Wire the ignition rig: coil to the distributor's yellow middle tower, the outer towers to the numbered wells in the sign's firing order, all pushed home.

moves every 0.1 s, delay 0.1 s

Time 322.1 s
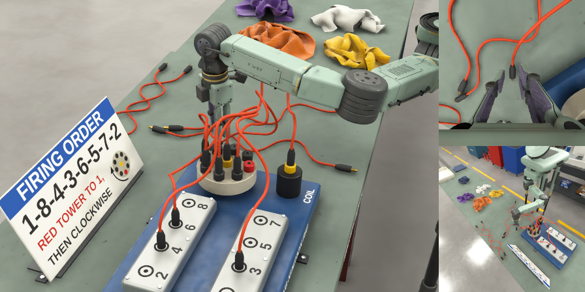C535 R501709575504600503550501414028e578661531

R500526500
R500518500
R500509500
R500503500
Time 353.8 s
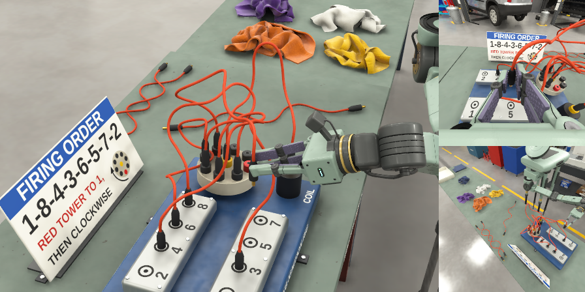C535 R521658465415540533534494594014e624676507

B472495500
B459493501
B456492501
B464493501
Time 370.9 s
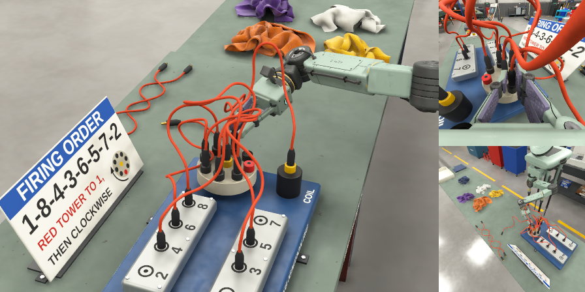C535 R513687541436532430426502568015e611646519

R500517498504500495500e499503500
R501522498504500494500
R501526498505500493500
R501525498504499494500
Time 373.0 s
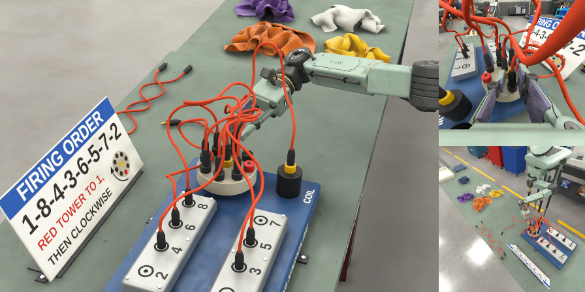C535 R515688543436532430427503568023e610645519

R524484526501502499500
R529481528502505496500
R535478533504510493500
R541475538505514491500e525483492
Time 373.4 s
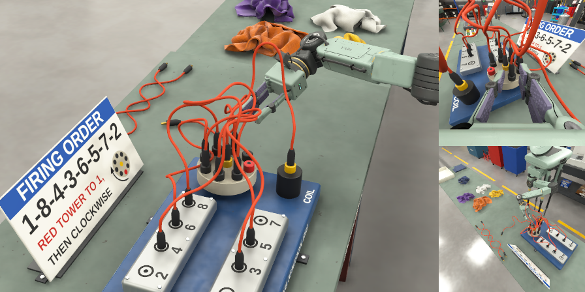C535 R524681552434535433429503571028e612642519

R544475541505517489500e527485492
R542476542505520487500
R537478542505523485500
R528481540504527484500
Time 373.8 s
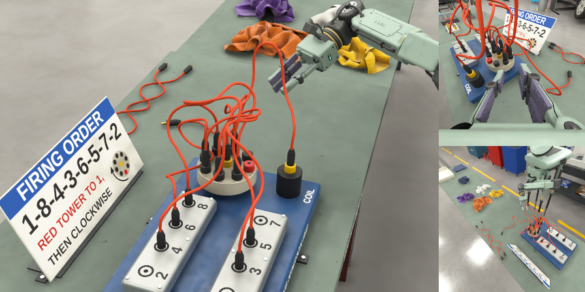C535 R543670571426551456452507588028e625636515

R517486535503530483500
R503493528502531483500
R493497524501533484500
R486501519499532485500
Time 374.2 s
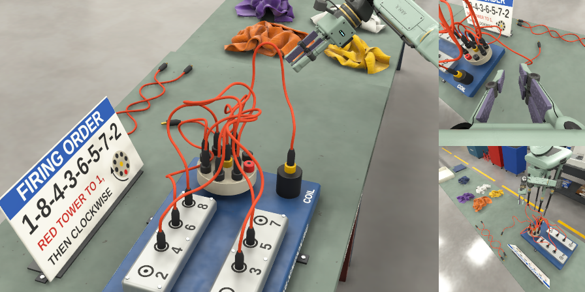C535 R549665584428568485489510599028e628642511

R482503516497532486500
R479506514496532487500
R477508514495533487500
R477509513493533489500
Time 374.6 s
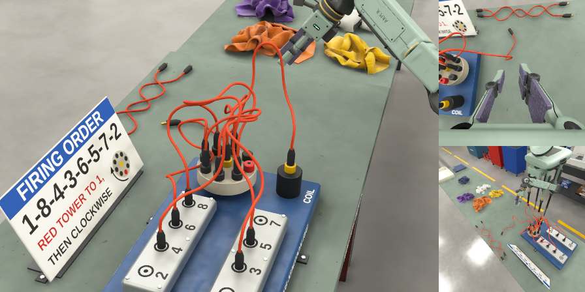C535 R542666591444582512537511592028e621650512

R476510512491533490500
R474512512490533491500
R473514511489532492500
R472515510489533493500
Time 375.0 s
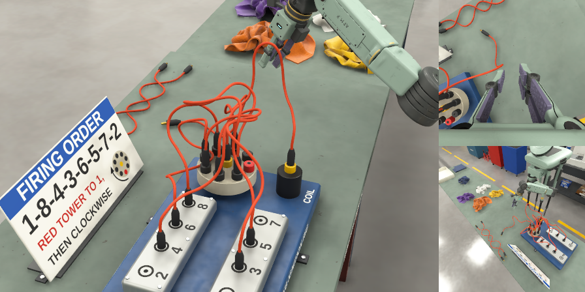C535 R530671596470592524580511559028e602653523

R472516510489532495500
R470517509488533496500
R469517508487533498500
R468516507487533499500e474491539
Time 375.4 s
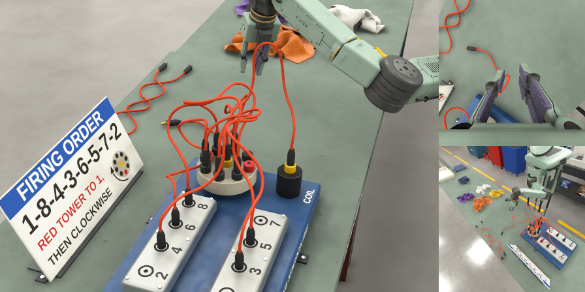C535 R518678600489598518599509515028e588652538

R468516506487533501500e479488537
R467516505486533502500e481490538
R466516504487533504500
R465516504487533505500
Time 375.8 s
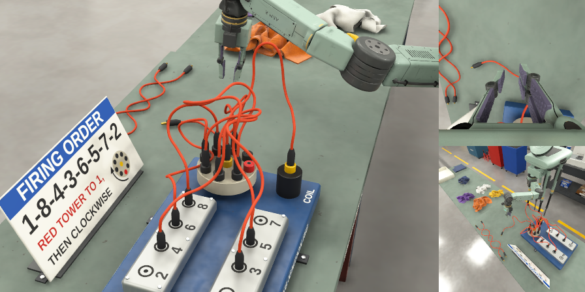C535 R507684602494600506596507472028e582649550

R465516503488533506500
R464516504489534508500
R464517503489534509500
R465520503490532510500
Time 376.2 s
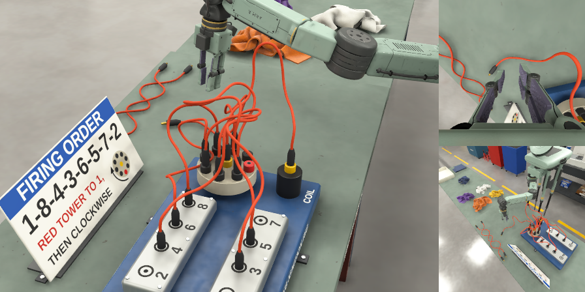C535 R492691604487599493571504429028e576650563

R466524503492531510500
R470527503494527510500
R476528502496522508500
R484527502498515506500
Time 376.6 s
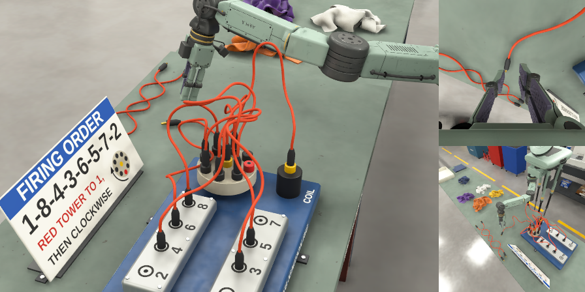C535 R477702606470595491530500405028e573657566

R490525500499509504500
R496519500500504503500
hold
hold
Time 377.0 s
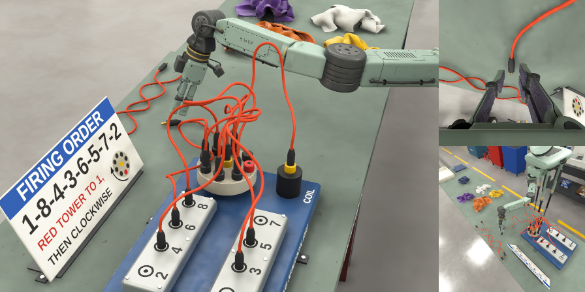C535 R474711606465593493519500402028e573661564

R500499500500500500500
R500500500
hold
R500506500500501500500
